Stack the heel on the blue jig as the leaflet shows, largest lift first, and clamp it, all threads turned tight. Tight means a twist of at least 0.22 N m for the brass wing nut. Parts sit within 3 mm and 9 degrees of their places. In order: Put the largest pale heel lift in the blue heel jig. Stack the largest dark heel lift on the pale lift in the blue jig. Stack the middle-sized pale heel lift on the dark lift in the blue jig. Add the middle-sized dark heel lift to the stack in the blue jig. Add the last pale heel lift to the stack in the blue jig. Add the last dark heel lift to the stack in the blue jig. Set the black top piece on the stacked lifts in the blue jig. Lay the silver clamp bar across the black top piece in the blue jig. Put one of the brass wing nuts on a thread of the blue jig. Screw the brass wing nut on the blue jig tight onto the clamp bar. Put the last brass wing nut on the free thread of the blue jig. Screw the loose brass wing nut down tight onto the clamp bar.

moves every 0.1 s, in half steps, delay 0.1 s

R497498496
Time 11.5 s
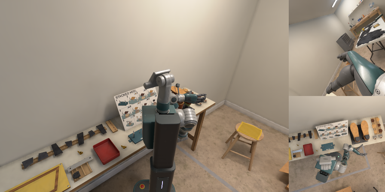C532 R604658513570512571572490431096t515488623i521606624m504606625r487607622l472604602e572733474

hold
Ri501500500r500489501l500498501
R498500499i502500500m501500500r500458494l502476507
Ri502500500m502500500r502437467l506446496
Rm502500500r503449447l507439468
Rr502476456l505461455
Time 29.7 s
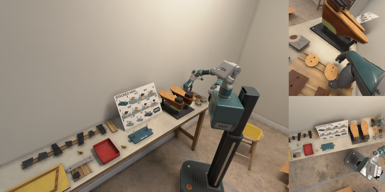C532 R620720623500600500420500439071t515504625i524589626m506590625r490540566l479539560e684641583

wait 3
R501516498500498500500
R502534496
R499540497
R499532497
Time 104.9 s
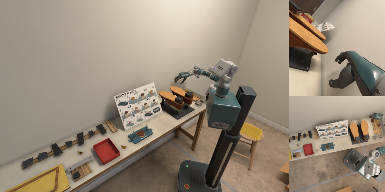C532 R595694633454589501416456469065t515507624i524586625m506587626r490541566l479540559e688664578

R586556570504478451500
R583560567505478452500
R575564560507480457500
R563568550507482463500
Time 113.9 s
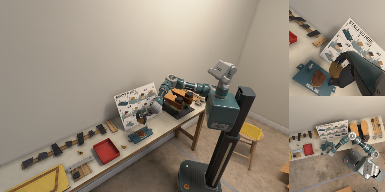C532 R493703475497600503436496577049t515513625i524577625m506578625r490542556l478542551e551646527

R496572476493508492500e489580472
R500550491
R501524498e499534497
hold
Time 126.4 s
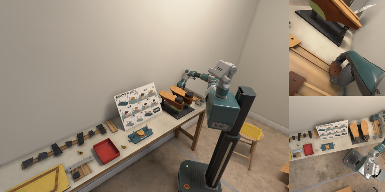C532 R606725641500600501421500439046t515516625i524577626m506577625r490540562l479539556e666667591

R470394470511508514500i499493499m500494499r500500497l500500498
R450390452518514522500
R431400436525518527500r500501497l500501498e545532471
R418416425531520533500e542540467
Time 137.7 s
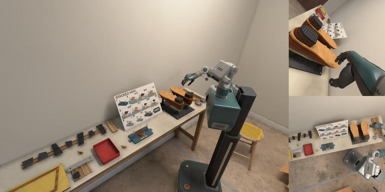C532 R607686602466592520411475463058t515510624i524583625m506583625r490540566l478539560e703677558

R593586514480472457500
R585590512484472459500
R570592511488476465500e491484518
R554592508491482472500e491498514
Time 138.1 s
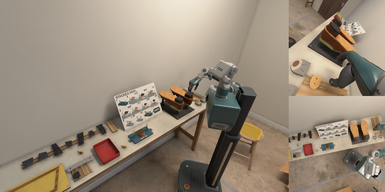C532 R627704604489599504415493448058t515510624i524583625m506583625r490540566l478539560e705672559

R534582503495490482500e494502508
R518562500498494490500e496504505
R505536498500498496500
R498514499
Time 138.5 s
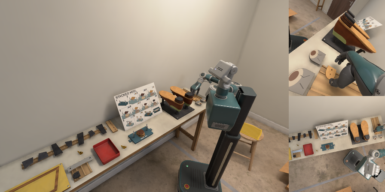C532 R634719605500600500418500442058t515510624i524583625m506583625r490540566l478539560e704672560

hold
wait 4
R495500497
hold
hold
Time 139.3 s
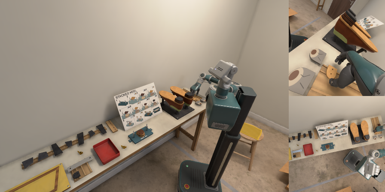C532 R634720605500600500418500443058t515510624i524583625m506583625r490540566l478539560e703672560

hold
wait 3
R498516499500494500500
R500532500500490500500
R499540502
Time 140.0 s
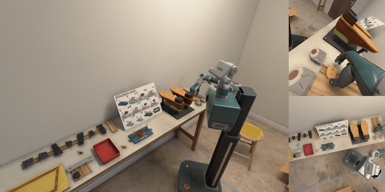C532 R633722605500600500420500441058t515510624i524583625m506583625r490540566l478539560e703672561

R500532500
R499522497
R499514497
hold
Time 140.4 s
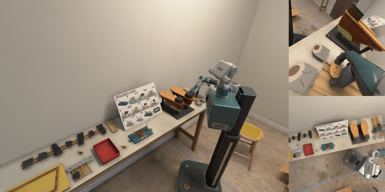C532 R634728605500600500421500439058t515510624i524583625m506583625r490540566l478539560e702673561

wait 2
Rt500503500i500497500m500497500
Rt500505500i500495500m500495500
Rt500505500i500495500m500495500
Rt500504500i500495500m500495500
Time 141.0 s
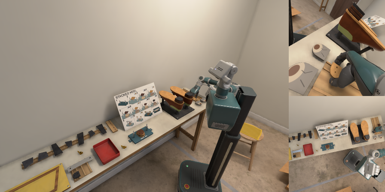C532 R634728605500600500421500439053t515512624i524581625m506580625r490540566l478539560e702674561

Rt500504500i500495500m500495500
Rt500504500i500495500m500495500
Rt500499500i500495500m500499500
Rt500503500i500499500m500499500
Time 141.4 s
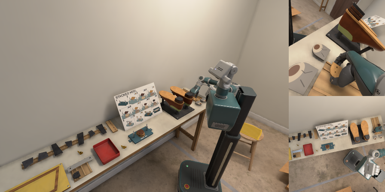C532 R634728605500600500421500439045t515516625i524575626m506575626r490540566l478539560e702674561

Rt501509499i499498499m500497499r500501498l501501498
Rt501514498i499496499m500495498r500500497
R498498499t501512498l501501497
R496484498t500512498i500493499m500493498r500500497
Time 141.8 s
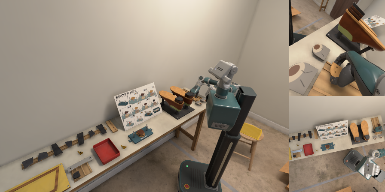C532 R634728605500600500421500439043t515517624i523575625m506575625r490540565l479540558e702674561

R496464498r500500497l501500498
R495428497502500501500r500500497l500500498
R492398498503500504500e499482506
R475376497508504511500t501512498r500500497l500500498e501488503
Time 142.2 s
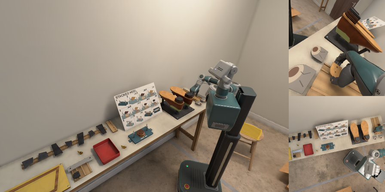C532 R633721605500600500421500439043t515517624i524575625m507575625r490540561l479540556e703672561

R455372496514510518500e499500502
R433384492522514528500r500501497l500501498e498512499
R413404492531518537500
R399422489537520542500
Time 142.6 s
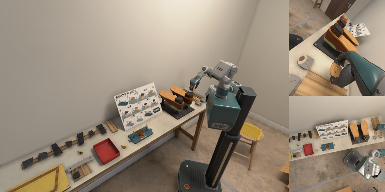C532 R623695605485598513417495444043t515517624i524574625m507574625r490540558l478541553e703672561

R392432488541522544500m499494499r500501499l500501498
R386440483539520543500
R382444477538518540500e486526511
R376446467535514539500r500501499e476514526
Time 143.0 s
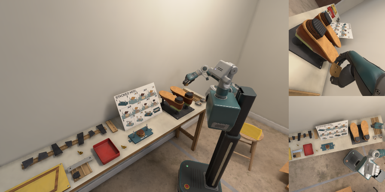C532 R604682604465586538413486453043t515517624i524574625m506574625r490541557l478542551e702676560

R373448459530510534500e465498545
R372456448521502530500e454482560
R374460440515496525500e437476572
R376466430506492520500e425472577
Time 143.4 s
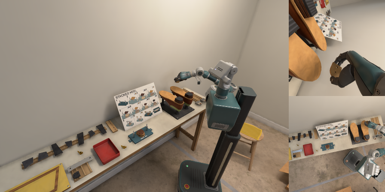C532 R579671598451566557414475455043t515517624i524574625m506574625r490542556l478542551e696676569

R379472420499490515500e410470581
R385478412495492511500e394458578
R389480407491494505500e376448574
R394484398487500500500
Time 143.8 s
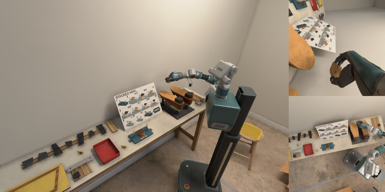C532 R555665583441560554420466450043t515517624i524574625m506574625r490542556l478542551e677669585

R398488394482504496500
R405492388478508490500
R411496384476512486500
R417504381474520485500e318414491
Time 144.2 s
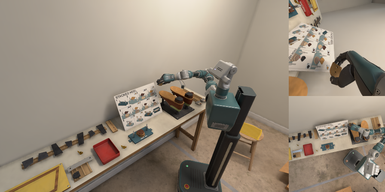C532 R534663563444568548418464456043t515517624i524574625m506574625r490542556l478542551e646653597

R424514377473526483500e316420467
R432522379473532483500e319428442
R436530379473536483500e325446421
R441538378474542485500e334462403
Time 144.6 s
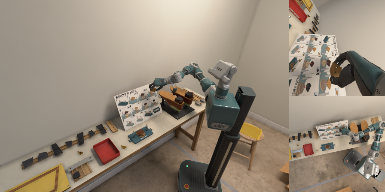C532 R518666539461582541408467477043t515517624i524574625m506574625r490542556l478542551e609637592

R446544381474546485500e348480392
R451550384473550487500e363498383
R454554387474552490500e380514380
R458558389473554492500e395528377
